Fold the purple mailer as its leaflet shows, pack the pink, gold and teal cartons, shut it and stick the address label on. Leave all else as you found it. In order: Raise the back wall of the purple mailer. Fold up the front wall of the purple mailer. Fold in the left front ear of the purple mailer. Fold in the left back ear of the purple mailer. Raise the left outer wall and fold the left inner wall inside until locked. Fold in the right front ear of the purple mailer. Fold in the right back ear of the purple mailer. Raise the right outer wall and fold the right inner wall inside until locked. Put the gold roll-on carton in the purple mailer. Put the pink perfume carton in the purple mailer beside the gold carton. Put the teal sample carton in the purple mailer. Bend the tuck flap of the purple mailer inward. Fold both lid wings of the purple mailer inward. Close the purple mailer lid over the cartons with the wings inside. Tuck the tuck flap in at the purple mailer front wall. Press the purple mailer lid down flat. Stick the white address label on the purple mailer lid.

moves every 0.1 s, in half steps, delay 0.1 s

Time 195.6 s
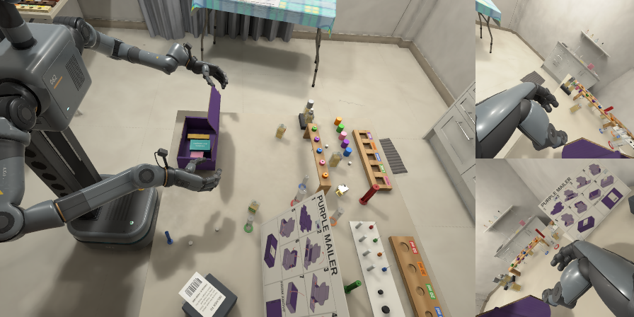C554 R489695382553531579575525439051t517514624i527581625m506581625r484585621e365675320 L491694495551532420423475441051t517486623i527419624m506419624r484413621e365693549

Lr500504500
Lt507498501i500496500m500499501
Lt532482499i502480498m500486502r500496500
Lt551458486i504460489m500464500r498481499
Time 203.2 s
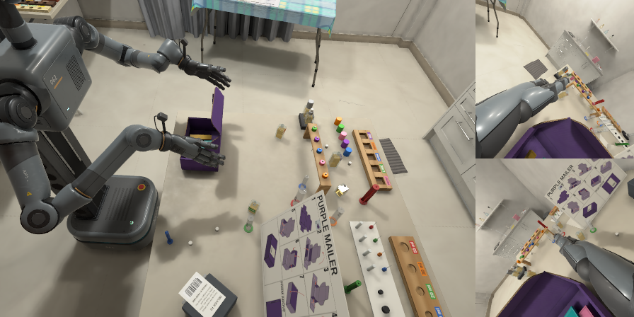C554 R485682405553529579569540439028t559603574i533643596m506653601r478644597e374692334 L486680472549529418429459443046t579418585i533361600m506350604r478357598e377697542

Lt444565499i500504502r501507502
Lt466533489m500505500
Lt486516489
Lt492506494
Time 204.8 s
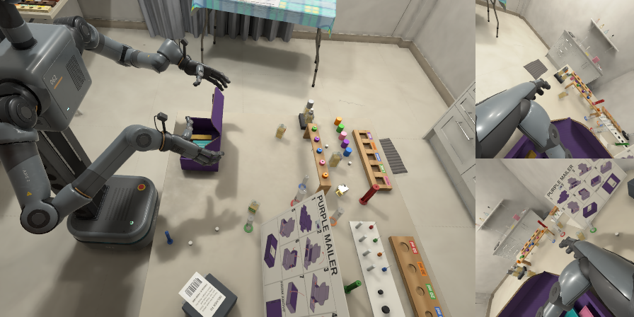C554 R485682405553529579569540439096t519463607i532630606m506631608r479631604e374692334 L486680472549529418429459443096t517537606i532370606m506369608r479369604e377697542

R510506490501490496500t499504502r501494505 L510508507499512494500t499496503r501505505
R515512486499484492500t499502501i500498502m500498502r500498502 L516512512500516493500t500498501m500502502r500502502
R519514482498480489500t500505504i499496504m500496504r501495504 L521516516500518490500t500496503i499505504m500505504r501505504
R520516480500478490500t500504505i499496504m500496504r501495504 L521516518500520487500t500496504i499505504m500505504r501505504
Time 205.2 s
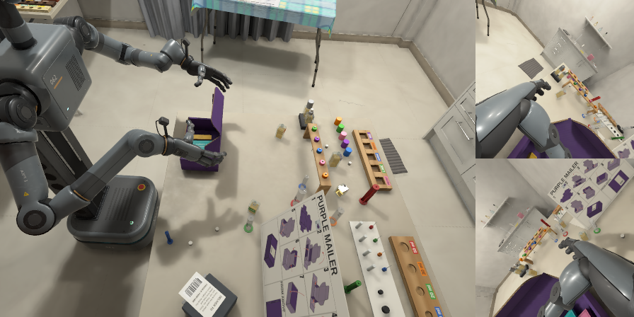C554 R486683403548528583574538444096t517466608i532628608m506629609r480627607e372691332 L488682473543528414423462449096t517534608i532372608m506370609r480373607e376695544

R520518480500478490500i499493506m500493506 L521516518500522487500t500496505i499507506m500507506
R522516481500480487500t500505505r500496504e506460472 L521516518500522490500t500496505r501505504
R522516481500480487500t500505503i499494504m500493505r500496504e511452471 L524516518500522490500t500494504i499506505m500506505r501505504
R520516480500478490500i499494504m500495504r501495504e517442470 L524516518501522488500i499505504m500505504r501505504
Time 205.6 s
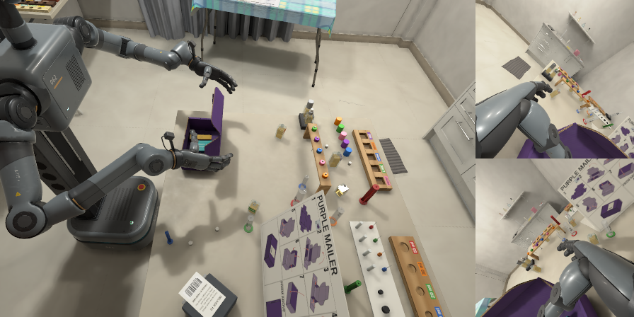C554 R490686400538525589584532456096t517470613i531623613m506624614r480622611e372684326 L492685476533524409414468460096t517530612i531378613m506376614r480377611e376690549

R520516480500478490500t500506502i499492505m500493505r501494504e523430472 L522514517501520488500t500493503i499506504m500505504r501505504e523444530
R516514485500484490500t500509504i499496503r501493504e527428478 L518512516499516492500t500491505i499506504m500506504r501506504
R514510485500488493500i499496503m500494503r501494504e525434484 L515510514499512494500t500492504i499506504m500506504r501506503
R511510486499488494500i500496502m500495502e526440489 L512510511499512494500i499505503m500505503r500505503
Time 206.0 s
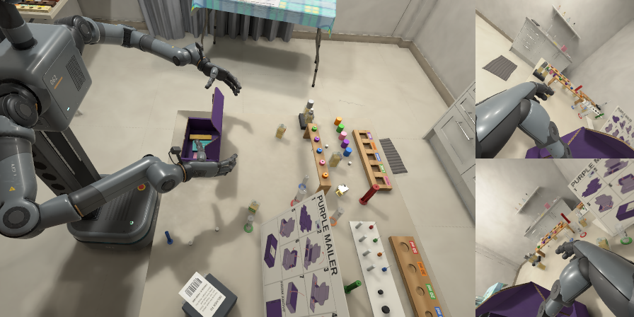C554 R494690396524521595593523471096t517478617i530614619m506616620r481616616e377670321 L497689480519522404406476476096t517522617i530385618m506383620r481384616e381679555

R515510484496490495500t499498499i500495502r501494503e527458498 L512508511500512493500t500496501i499510505m500510504r501507504
R516510485498488493500t500493497i500498501m500499501r500498501e517506510 L516510512500514493500t500506497i500504502m500502501r500501500e520502490
R516510489499482492500t499500500i499495503m500496503r501494502 L519512512502516491500t500504498i499505502m500505502r500505502e523516480
R515512486500480490500t500507504i499493504r500495501 L520512513500518490500t500498501i500504501m500504500r500505501e527528470
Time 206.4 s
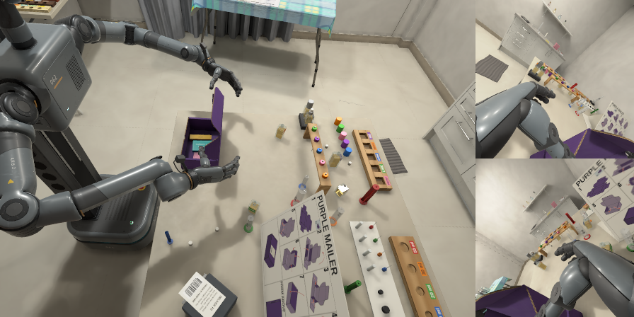C554 R497692393519522596595519477096t517481619i530610621m506611622r482610620e382663320 L499690482513521403403481483096t517516620i529392623m506391624r482391620e385677554

R519514482500480490500i499495503m500494502 L520516513500522490500t500493504i500504501m500505501
R522514481500478487500t500510504i500496502m500494501r500495500 L521516516501522488500t500490504i500502500m500505500r500504500
R522516481500478487500t500508503i500496501m500493500r501494500 L521516516501522488500t500495501i500501500r501507500
R516514489500480490500t500509502i500495501 L517514508500520490500t500484504i500506501m500506501r501508500
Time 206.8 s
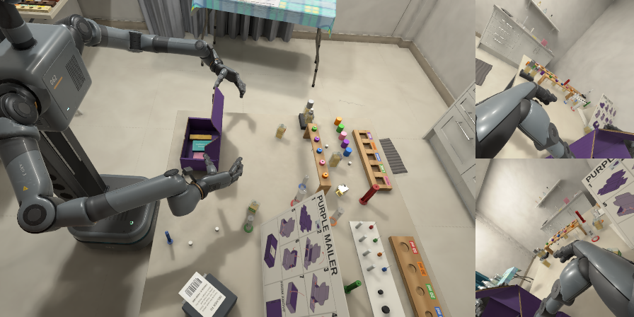C554 R500694390506520598599512491096t517485621i529605624m506607625r482605621e386677328 L504693485500520402401488498096t517516621i528402626m506396624r482396621e391683547

R508508499499484492500t500507501i499494500m500495500r501494500 L508508499500516493500t500493501i500497498m500504500r500503500
R498502509499488494500t500505500m500495500r501494500 L498504489500512497500t500507497i500500498m500505500r500505500
R491500518500492500500t500505500i500495500m500494500r501494500 L490500483498508499500i500500497m500505499r500505500
R488498523500494500500i500495500m500495500r501494500 L488500479500506500500t500512496m500505500
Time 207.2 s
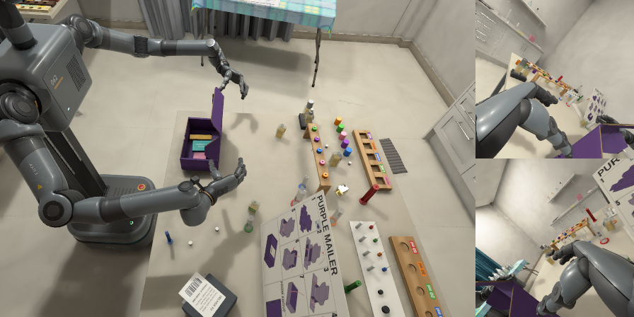C554 R502697388494520598600505505086t517496624i528598625m506600625r483597621e392681335 L506696486488520403401494511083t517504624i528408627m506401625r483402621e398684540

R488500523500494500500t500506500i499494500m500494500r501494500 L488498479500506500500i500505498m500506500r500505500
R490500523500494500500t500504500m500495500r501494500 L488500479500506500500m500506500r500505500
R490500523500492500500t500505500i499495500m500494500r501494500 L488500476500508500500i499506500m500506500r501506500
R489500524500492500500t500509500i500495500m500490500r500495500 L488500476500508500500i499506500m500505500r500505500
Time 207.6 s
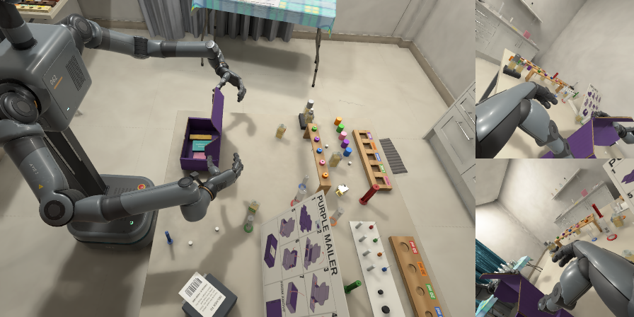C554 R500697393488520597599505511073t517502624i528591625m506592625r484589621e392682335 L503696481483520404402495517091t517518619i527412624m506409624r484410621e398685540

R491500526500492500500t500511500i499494500m500494500r500495500 L489498474500508500500t500509496i499506500m500506500r501506500
R491498528500492500500t500510500i499490500m500495500r500495500 L490500473500508500500t500513493i499506500m500505500r500505500
R492498531500492500500t500504500i499494500m500495500r500495500 L493498470500508500500i499505500m500506500r500505500
R492500527500492500500t500502500i500495500m500495500r500495500 L492500474500508500500t500506496i500505500m500505500r500505500
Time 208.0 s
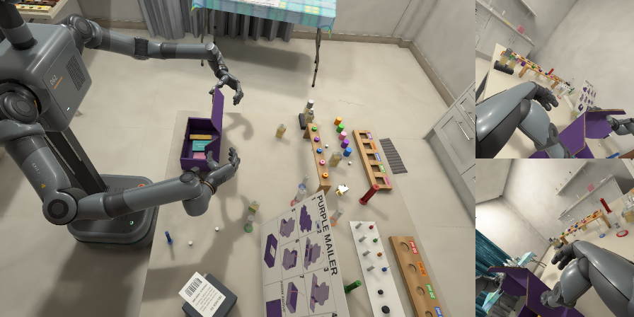C554 R498697398483520597599505516057t517511624i527585625m506584625r484583621e393682337 L501696476477520405403495522089t517522618i527418624m506415624r484416621e399685538

R496500519500494500500t500503500i500495500m500495500r500495500 L494498481500506500500i500504500m500505500r500505500
R494500515500492500500m500495500 L492500484500506500500m500505500r500505500
R491498516500488500500t500504500m500496500r500497500 L489500484498510499500t500495503i500502500m500501500r500504500
R489498522501484498500t500507499i500496499 L486500479498514499500t500485508i499508499m500503499
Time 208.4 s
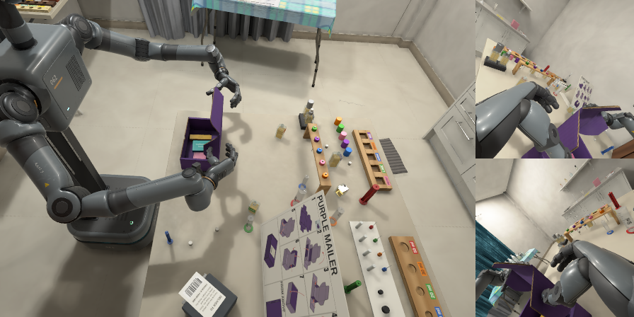C554 R496697404477520595597505523045t517516624i526577625m506578625r485577621e395683339 L499695471472520406404495528091t517531612i526424624m506422624r485422621e400686537

R487500530501482498500t501516497i499490498m500495499 L484498475498516499500t500496502i500501500m500502500
R485500534501484496500t500501500i500499500m500499500 L483498470500516497500t500494502
R485500531500488490500t500496501i500503501e510500510 L482500467499514494500t500497501
R480504523499492482500t500492501 L480502473500510487500t500501500i500503500r501506500
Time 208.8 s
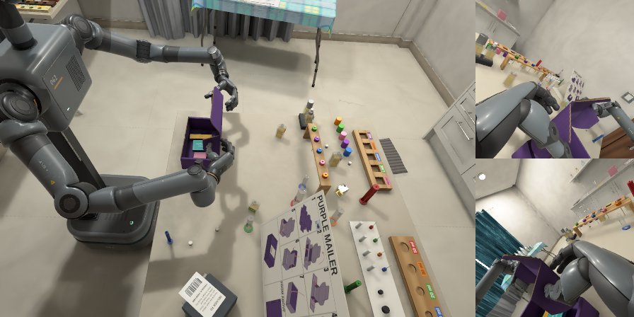C554 R493697409466519592594503534030t517525622i526570624m506573624r485575621e398683342 L495695465462520410408496538082t517524616i526427624m506424624r485425621e402686534

R473506512499496474500t500494500i500503500m500501500 L476504482500506477500
R468510506499498467500t500496500i500501500 L472508491500504470500e477518508
R468508503499500464500 L468510496501502466500t500499501i500502500
R469510502499500464500 L466512499499500464500t500497502
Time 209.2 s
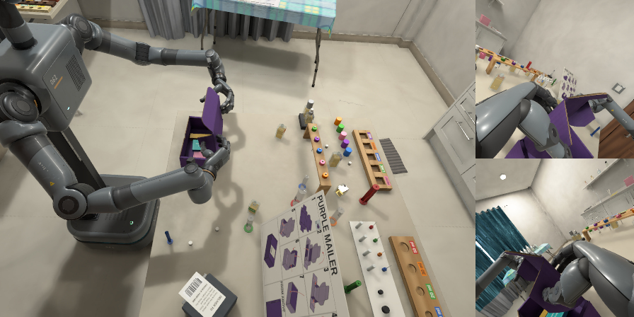C554 R489698412465525590592490538041t517517623i526575625m506575625r485575621e395686342 L491696462460524412410508543082t517525616i526428624m506425624r485430621e400689533

R469510502501500466500i500499500 L466512499499500464500
R469512502501500466500t500501500 L466512499499502464500
R467512501501500466500 L466512499500502463500t500494502i499511499m500509499r500504500
R467514501499500464500t500507500i500496500m500499500r501494500 L467514501497502463500t500491502r501509500
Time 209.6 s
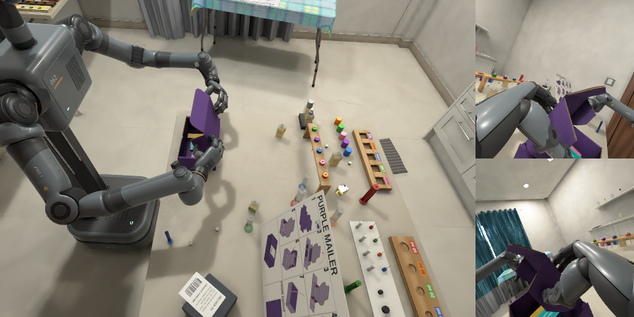C554 R482700413475535590585463538043t517515624i526576625m506575624r485575621e388692341 L483699462469534412416534543080t517523617i526428624m506425624r485431621e392694535

R467514501499500464500t500508499i500496499e468522503 L467516501497500463500t500491503i499511499m500508500
R467518501499498464500i500495499m500498499e469522505 L464522501499500464500
R468520499501498466500t500506499i500494499m500498500r500497500e468524509 L464526501501502466500t498496501i499513498
R471522499501500466500m500498500 L466528502502502464500t498496501i499515497
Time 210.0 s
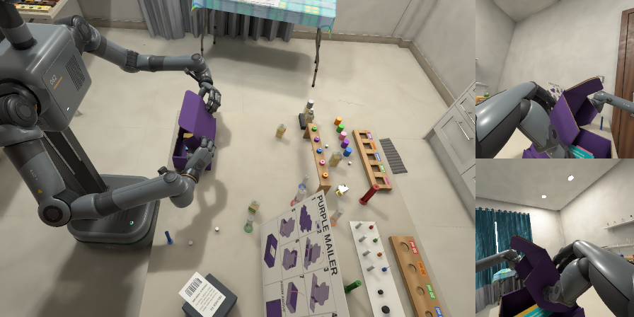C554 R475704413485541590572442539037t517521623i526575624m506574624r485570621e380697342 L477701462480540411429557542070t518517619i526428626m506433624r486439621e384700533

R473524500499500464500t499502500 L468532503502502464500
R476522499495498466500m500499500r500498500 L470534503503504465500t497495501i499518496m500502499
R481518498493494470500i500498500m500499500 L478524503505506466500t498493502i499512497m500503499r500501500
R488518496486490475500t500499500i500498500 L482526504513512472500t495493502i499513497
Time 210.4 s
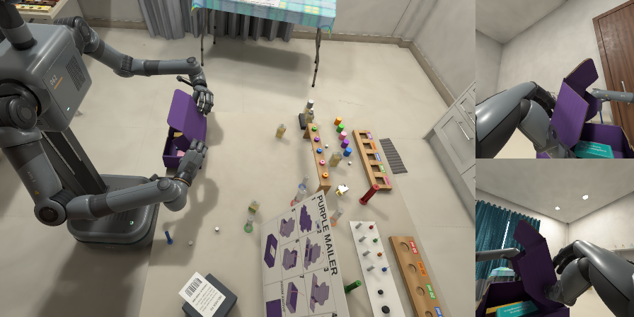C554 R470708412495544589557428539032t517523623i526572624m506572624r486568621e374702345 L471706463490544411444571542065t518515620i525433625m506434624r486439621e378704531

R495514496478488479500r500499500 L491528506521514476500t495492502
R500512497474486481500r500499500 L494530508525516476500t494495501m500501500r500501500
R500512497473488482500 L494530508527516478500t495495501i498522495m500504500e518482516
R499508494476490485500t500496500i500504500m500504500r499509500 L498510506522512481500t498489503i499515497m500510499r501507500e517480518
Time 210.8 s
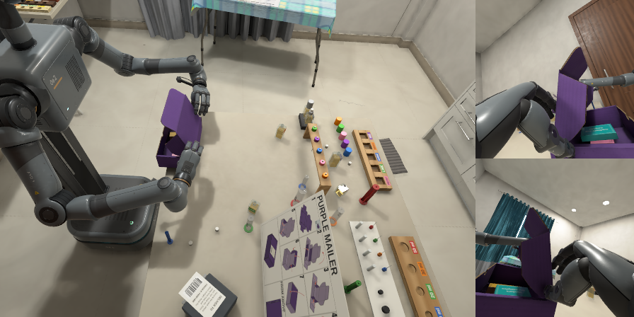C554 R467712411498558582537425554032t517522623i526571624m506571624r486566621e376701344 L469710464493558419464574556051t519505623i525439624m506437623r486440621e379703532

R496504495482492487500 L498504503516508485500t499489503i501494501m500492500r499489501
R495502496490496493500i500504500 L497502500509506492500t500489502i501486501r498483500
Ri500502500 L500500500504502498500t500492501i501486501
L502500501t500494501m500496500
